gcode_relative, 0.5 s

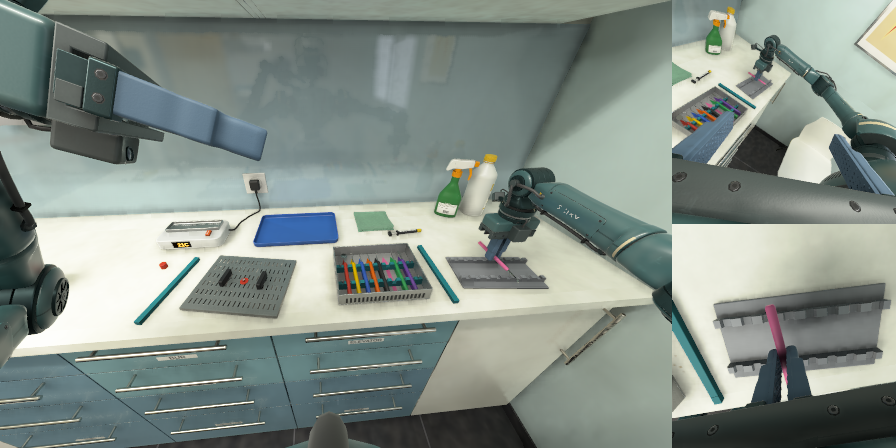R 563 -437 66, 0 0 -100, 8 -100 0, 8. L 326 73 418, 21 -89 -41, -90 -33 27, 110. Base. Head -1 34. Camera 118 -2 469, 83 -2 -55, -3 -100 0

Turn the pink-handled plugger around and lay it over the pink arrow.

T1 G91 G1 X-4.7 Y65.3 Z9.6 A0.4 B0.1 C42.8 S0.0
